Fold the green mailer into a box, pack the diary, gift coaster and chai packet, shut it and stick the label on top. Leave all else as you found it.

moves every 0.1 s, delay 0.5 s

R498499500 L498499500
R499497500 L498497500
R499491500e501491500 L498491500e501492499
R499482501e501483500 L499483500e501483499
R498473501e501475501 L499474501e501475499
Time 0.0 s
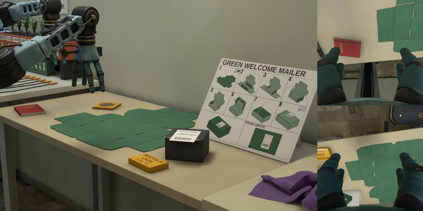C514 R441578646500600500443500582112t519434631i519566631m481566631r481434631e388555602 L391573753500600500556500417112t519566631i519434631m481434631r481566631e332529801

R498466500e502472501 L498467501e501471498
R498468500e502472501 L498468501e501472499
R498470500e501472501 L498470500e501473499
R499473501e501473500 L499473500e501474499
R499474500e500473500 L499474500e501474499
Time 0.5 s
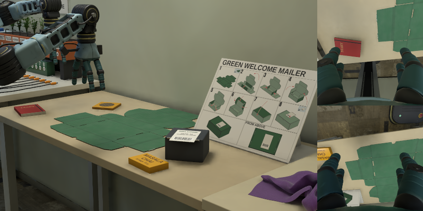C514 R441575646500600500443500582112t519434631i519566631m481566631r481434631e388553602 L391570753500600500556500417112t519566631i519434631m481434631r481566631e332527801

R499474500e500473500 L499474500e501474499
R498475500e500474500 L498476500e501475500
R498480500e499476499 L498481500e501477501
R498488501e499484499
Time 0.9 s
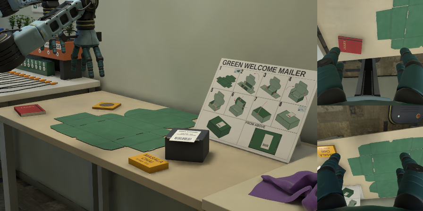C514 R441565646500600500443500582112t519434631i519566631m481566631r481434631e388544602 L391559753500600500556500417112t519566631i519434631m481434631r481566631e332517800

hold
hold
hold
L498498500
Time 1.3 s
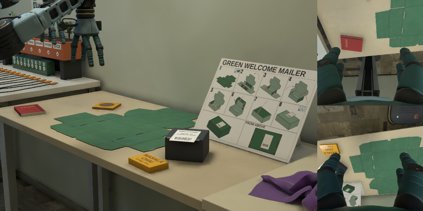C514 R441556646500600500443500582112t519434631i519566631m481566631r481434631e388534602 L391551753500600500556500417112t519566631i519434631m481434631r481566631e332508800

L498498500
B499500500
B492499500
B479497500
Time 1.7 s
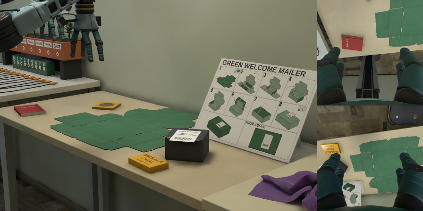C514 R441553646500600500443500582112t519434631i519566631m481566631r481434631e388530602 L391548753500600500556500417112t519566631i519434631m481434631r481566631e332504801

B464495500
B451494500
R494497496 B442493500
B438492500
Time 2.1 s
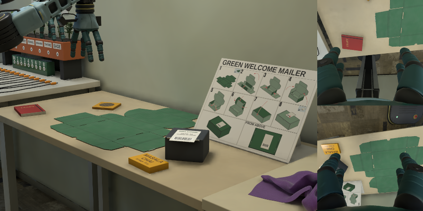C514 R441553646500600500443500582112t519434631i519566631m481566631r481434631e387531601 L391548753500600500556500417112t519566631i519434631m481434631r481566631e332504800

B439492500
B445493500
B454495500
B467496500
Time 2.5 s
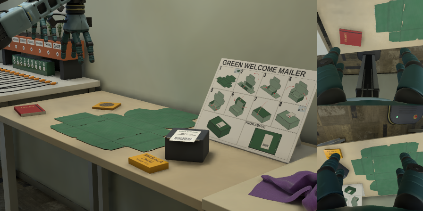C514 R432553638500600500443500583112t519434631i519566631m481566631r481434631e377531593 L382548744499600500556500417112t519566631i519434631m481434631r481566631e323504792

B482498500
B495497501
B503493502
B507485503
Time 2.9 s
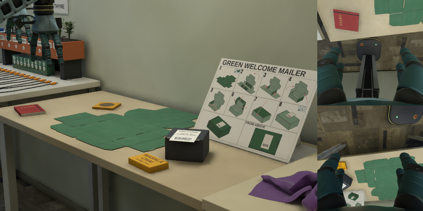C514 R412553621500600500443500582112t519434631i519566631m481566631r481434631e360530577 L362548727500600500556500417112t519566631i519434631m481434631r481566631e304504776

B510477504
B512469506
B515461507
B518455509
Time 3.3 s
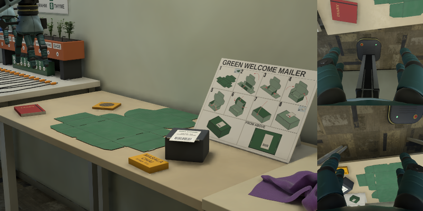C514 R405553615500600500443500582112t519434631i519566631m481566631r481434631e353530571 L355547721500600500556500417112t519566631i519434631m481434631r481566631e297504769

B520450510
B522446511
B523442511
B524440512
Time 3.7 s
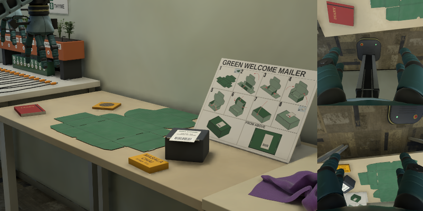C514 R414553612500600500442500582112t519434631i519566631m481566631r481434631e362530567 L363548718500600500557500418112t519566631i519434631m481434631r481566631e304504765

B525438512
B526437512
B525437512
B524439512
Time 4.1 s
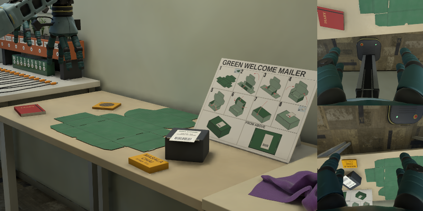C514 R434553604500600500440500580112t519434631i519566631m481566631r481434631e383530557 L380548708500600500560500420112t519566631i519434631m481434631r481566631e319504754

B524442511
B523445511
B520450510
B518455509
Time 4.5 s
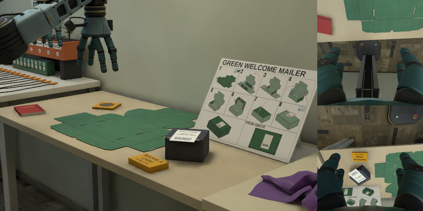C514 R459553594500600500438500578112t519434631i519566631m481566631r481434631e409530546 L401548697500600500562500422112t519566631i519434631m481434631r481566631e339504740

B515461507
B513468506
B510476505
B507483504
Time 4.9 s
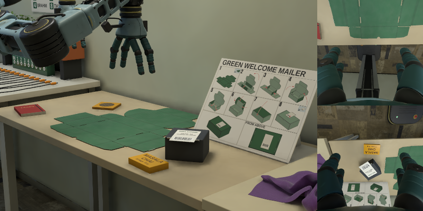C514 R483553586500600500435500576112t519434631i519566631m481566631r481434631e435530537 L422548687500600500565500424112t519566631i519434631m481434631r481566631e358504729

B503491502
B505497500
B515500500
B527500500
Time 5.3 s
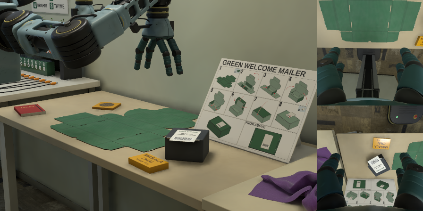C514 R500553581500600500433500575112t519434631i519566631m481566631r481434631e452531531 L437548680500600500567500425112t519566631i519434631m481434631r481566631e371504721

B532500500
B528500500
B516500500
hold
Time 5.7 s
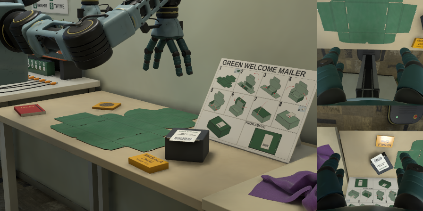C514 R504553580500600500433500574112t519434631i519566631m481566631r481434631e458531529 L441548679500600500567500426112t519566631i519434631m481434631r481566631e375504719

hold
hold
hold
hold
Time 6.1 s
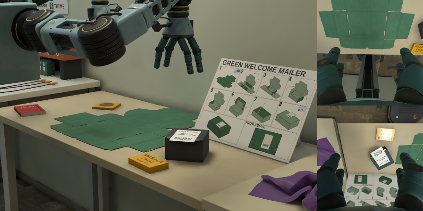C514 R514554589499600500433500574112t519434631i519566631m481566631r481434631e466530537 L450548688499600500567500426112t519566631i519434631m481434631r481566631e384504726

hold
hold
hold
hold
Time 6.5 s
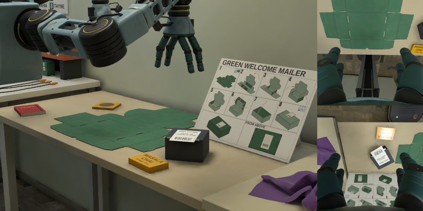C514 R512552588500600500433500574112t519434631i519566631m481566631r481434631e466531537 L449547686500600500567500426112t519566631i519434631m481434631r481566631e385504727

hold
hold
hold
hold
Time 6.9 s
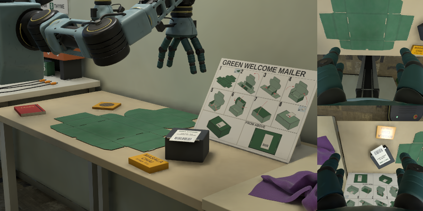C514 R514553589500600500433500574112t519434631i519566631m481566631r481434631e467530538 L450548688499600500567500426112t519566631i519434631m481434631r481566631e385504727

hold
hold
hold
hold
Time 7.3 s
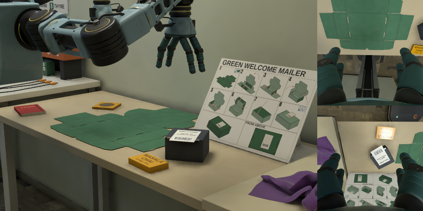C514 R514553589500600500433500574112t519434631i519566631m481566631r481434631e467530538 L450548687500600500567500426112t519566631i519434631m481434631r481566631e385504727

hold
hold
hold
hold
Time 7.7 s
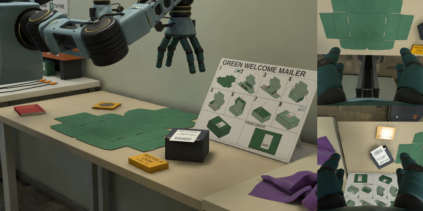C514 R513553589500600500433500574112t519434631i519566631m481566631r481434631e467531538 L450548687500600500567500426112t519566631i519434631m481434631r481566631e385504727

hold
hold
hold
hold
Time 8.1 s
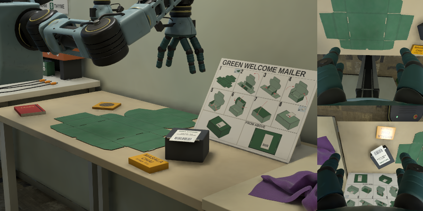C514 R514553589500600500433500574112t519434631i519566631m481566631r481434631e467530538 L450548687500600500567500426112t519566631i519434631m481434631r481566631e385504727

hold
hold
hold
hold
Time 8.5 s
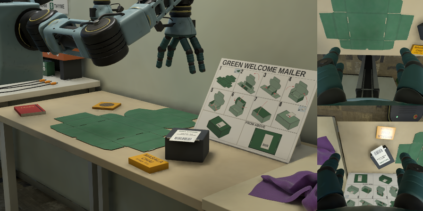C514 R514553589500600500433500574112t519434631i519566631m481566631r481434631e467531538 L450548687500600500567500426112t519566631i519434631m481434631r481566631e385504727

hold
hold
L499500497498500499500
L500502491493501498500
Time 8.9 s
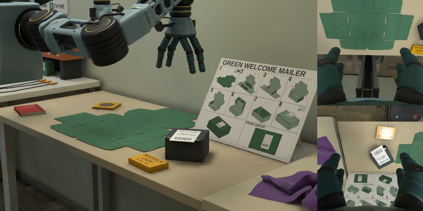C514 R514553589500600500433500574112t519434631i519566631m481566631r481434631e467530538 L450548687500600500567500426112t519566631i519434631m481434631r481566631e385504727

L501504482487501497500e498505504
L503504474479502496500e496508507
L504502465472501494500e494510509
L506496458465500492500e492515512
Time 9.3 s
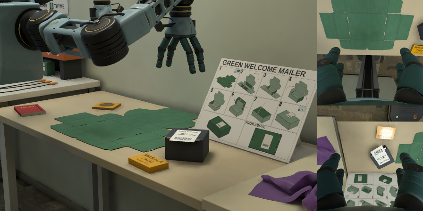C514 R514553589500600500433500574112t519434631i519566631m481566631r481434631e467530538 L450548687500600500567500426112t519566631i519434631m481434631r481566631e385504727

L509489453459497490500e490518514
L512478452453493489500e488522516
L517465456448488489500e486525517
L523453467445482489500e482527518
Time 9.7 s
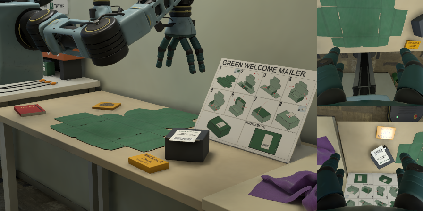C514 R514553589500600500433500574112t519434631i519566631m481566631r481434631e467531538 L451549682502599488566489426112t519566631i519434631m481434631r481566631e384506728

L530444485442474489500e480531518
L538440508441466491500e476532518
L543445536442458495500e473532517
Re501500501 L546459565444452501500e472533515
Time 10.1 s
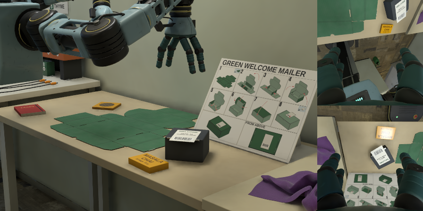C514 R514553589500600500433500574112t519434631i519566631m481566631r481434631e467531538 L454546666512584447564452440112t519566631i519434631m481434631r481566631e381511733

L545482592447445508500e470534514
L538511613452441517500
L525544628456438527500e468528509
L505570633460438537500e469520507
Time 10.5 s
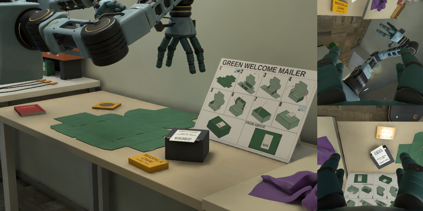C514 R514553589500600500433500574112t519434631i519566631m481566631r481434631e467530538 L465527657539533414565424500112t519566631i519434631m481434631r481566631e375519738

L485584624463443544500e471509506
L467583603467452547500e479497504
L457569578469461545500e486486503
L452551556470469542500e490479503
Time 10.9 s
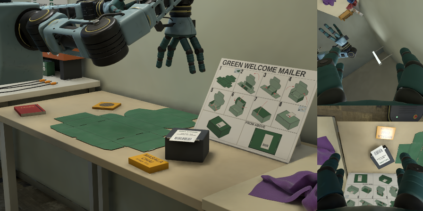C514 R514553589500600500433500574112t519434631i519566631m481566631r481434631e467531538 L482517684584491446544452576112t519566631i519434631m481434631r481566631e365529743

Re501498500 L450535539471476538500e493475501
L449522526472481535500e495475500
L446512517473485534500e495477499
L444504509474489533500e496481499
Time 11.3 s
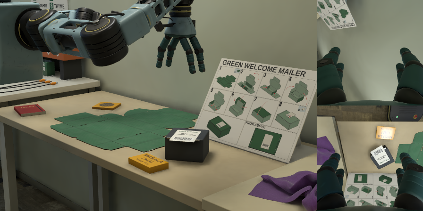C514 R513553589500600500433500574112t519434631i519566631m481566631r481434631e467531538 L481543728597525507492503600112t519566631i519434631m481434631r481566631e355534746

L443498503475494531500e496484499
L445494498477498529500
L449491496480501525500
L457489495484503521500
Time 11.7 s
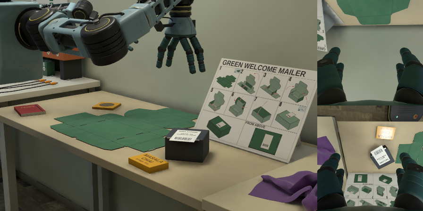C514 R514553589500600500433500574112t519434631i519566631m481566631r481434631e467530537 L465559744570569518455523587112t519566631i519434631m481434631r481566631e350526746

L466489495487504516500
L476491496491503511500
L485494497494502507500
hold
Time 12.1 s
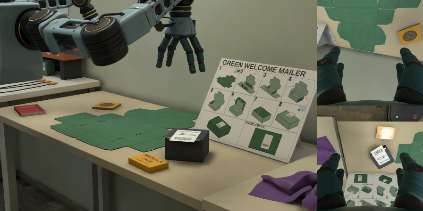C514 R514553589500600500433500574112t519434631i519566631m481566631r481434631e467530538 L445560746540592500438527574112t519566631i519434631m481434631r481566631e347521746

hold
hold
hold
hold
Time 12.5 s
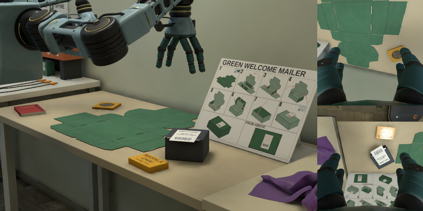C514 R513553589500600500433500574112t519434631i519566631m481566631r481434631e467530538 L433557744521596484435526572112t519566631i519434631m481434631r481566631e346520746

L498499500
L497499500
hold
hold
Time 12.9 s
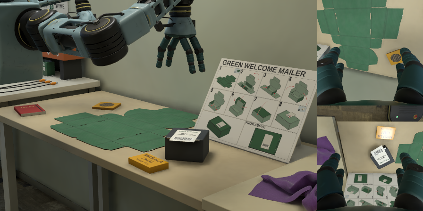C514 R513553589500600500433500574112t519434631i519566631m481566631r481434631e467530538 L431556744517597481435526572112t519566631i519434631m481434631r481566631e347519746

hold
hold
R499500500
R499501500501501500500
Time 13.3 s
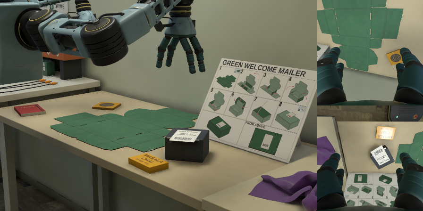C514 R513553589500600500433500574112t519434631i519566631m481566631r481434631e467530538 L431556744517597481435526572112t519566631i519434631m481434631r481566631e347519746

R499504499502502501500
R499506499503504502500e498506500
R499509499504505503500e499508500
R500512501505506504500e499510500
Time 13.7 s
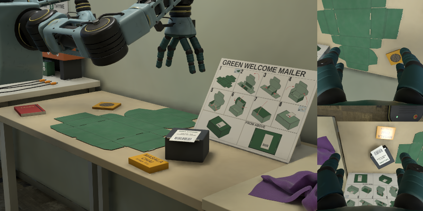C514 R513553589500600500433500574112t519434631i519566631m481566631r481434631e467530538 L431556744517597481435526572112t519566631i519434631m481434631r481566631e347519746

R500515503507506505500e498513500
R500518506508507505500e499515501
R499520510509507506500e500519503
R498523515509507507500e501522505
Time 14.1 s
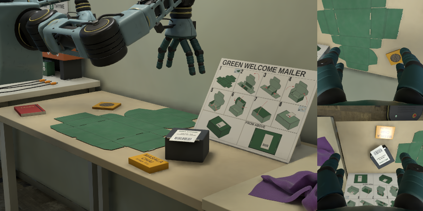C514 R514554589499600502434498575112t519434631i519566631m481566631r481434631e466531537 L431556744517597481435526572112t519566631i519434631m481434631r481566631e347519746

R497524521511506508500e503524508
R497526528511505509500e505525511
R496526535512504510500e508523514
R494524543512503510500e511524519
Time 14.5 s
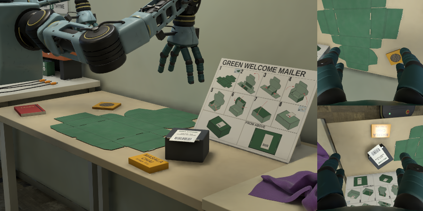C514 R514560590493599510442487580112t519434631i519566631m481566631r481434631e466537537 L431556744517597481435526572112t519566631i519434631m481434631r481566631e347519746

R492521551511501509500e513524523
R489517558511499509500e516523528
R487513564510497508500e519518532
R485508567509495508500e521514536
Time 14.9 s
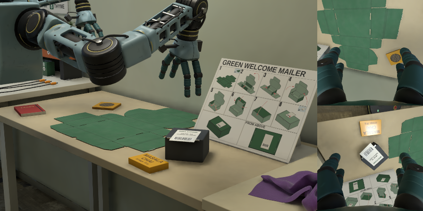C514 R513568596486597521448474582112t519434631i519566631m481566631r481434631e467543539 L431556744517597481435526572112t519566631i519434631m481434631r481566631e347519746

R482503569507494506500e522508539
R480499569505493504500e523502541
R478495567502493502500e523494541
R478492563500492500500e522489540
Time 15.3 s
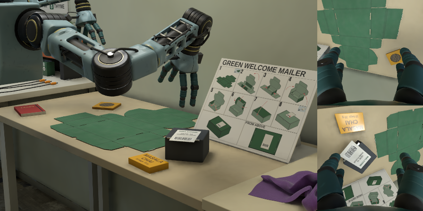C514 R511576613475591533454459579112t519434631i519566631m481566631r481434631e471551547 L431556744517597481435525572112t519566631i519434631m481434631r481566631e347519746

R478490556499493497500e522480539
R480489550497493495500e519477537
R483489542496495493500e516473533
R486490535495496492500e514469531
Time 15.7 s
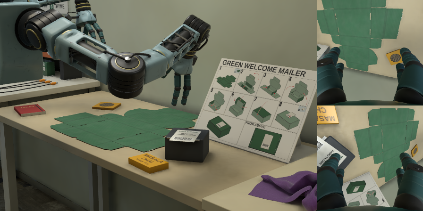C514 R506578637465586538453449572112t519434631i519566631m481566631r481434631e479554560 L431556744517597481435525572112t519566631i519434631m481434631r481566631e346519746

R490490529494497491500e511467527
R494491522494498490500e509467525
R498491517494499490500e506468521
R502492512495501490500e504471517
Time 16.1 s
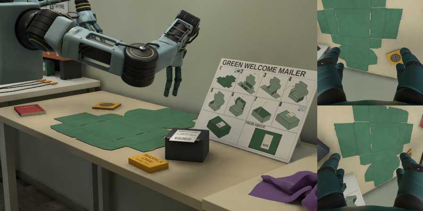C514 R499575657463587532445451568112t519434631i519566631m481566631r481434631e486549573 L431556744517597481435526572112t519566631i519434631m481434631r481566631e346519746

R504492508495501491500e502473513 Le502499500
R505493505496502492500e500477510
R505494503497502493500e500480508
R504495502497502495500e500487508
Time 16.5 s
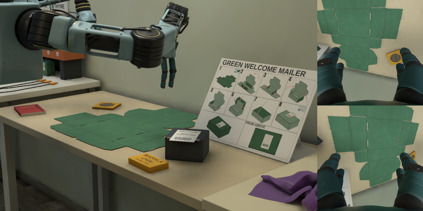C514 R495572668470592524438462569112t519434631i519566631m481566631r481434631e490538583 L430556744517597481435526572112t519566631i519434631m481434631r481566631e346519746

R503496500498501496500e500492506
Re500495504
R500499499
hold
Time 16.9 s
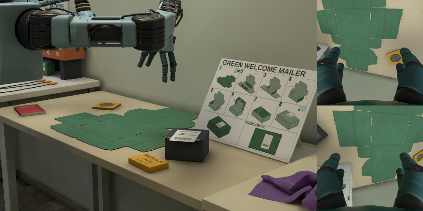C514 R497570672481596518435474571112t519434631i519566631m481566631r481434631e491528587 L430556744517597481435526572112t519566631i519434631m481434631r481566631e346519746

hold
hold
hold
hold
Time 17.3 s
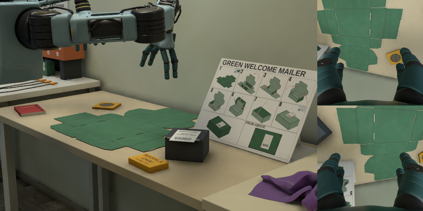C514 R499569672486598515435479573112t519434631i519566631m481566631r481434631e491525589 L430556744517597481435526572112t519566631i519434631m481434631r481566631e346519746

R498499498
hold
hold
hold
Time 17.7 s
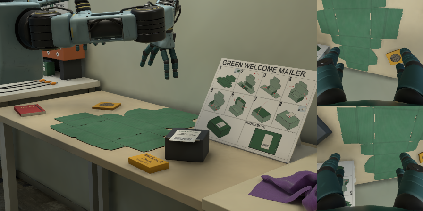C514 R499569672486598516435479573112t519434631i519566631m481566631r481434631e491524589 L430556744517597481435526572112t519566631i519434631m481434631r481566631e346519746

R501516503t500502500i500498500m500498500r500502500 L503520501t500498500i500502500m500502500r500498500
R504533506t500512500i500488500m500488500r500512500 L508541503t500488500i500512500m500512500r500488500
R506546508 L512558506501500501500i500512500m500512500e510518501
R507549509t500511500i500489500m500489500r500511500 L513562507t500489500i500511500m500511500r500489500e514518501
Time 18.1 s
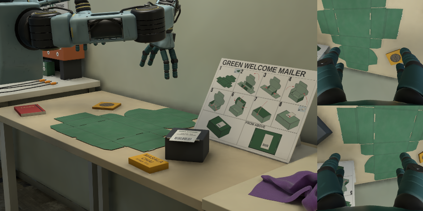C514 R498569672486598516435479573112t519434631i519566631m481566631r481434631e491524589 L430556744517597481435526572112t519566631i519434631m481434631r481566631e346519746

R506550509t500511499i500490499m500490499r500510499 L512562507502500501500t500489500i500511500m500511500r500489500e515520500
R506549508t500511497i500489499m500489499r500511499 L511562505t500489497i500511499m500511499r500489499e516520499
R506550508t500511492i500489495m500489495r500511495 L511562505502501500500t500489493i500511495m500511495r500489495
R507549508t500516485i500488488m500488488r500512488 L512561506t500486486i500511489m500511489r500489489
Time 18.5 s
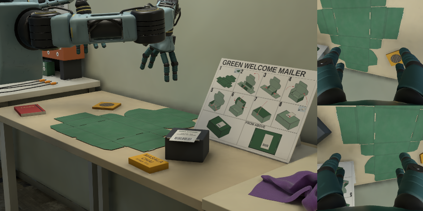C514 R499575673486598515435479573103t519441632i519560632m481560632r481440632e492528590 L432564745517597481435526572103t519559632i519440632m481440632r481560632e348523746

R506550509t500515483i500483482m500483482r500517482 L512562506502500500500t500485483i500517482m500517482r500483482
R506550509t500512486i500486484m500486484r500514484e495519519 L512563506502500500500t500487486i500515484m500515484r500486484
R506549508t500508492i500489488m500489488r500511488e494519521 L512562506502500500500t500491491i500512488m500512488r500489488
R506546508t500503497i500496495m500496495r500504495e493518522 L511558506502500500500t500497497i500504495m500504495r500496495
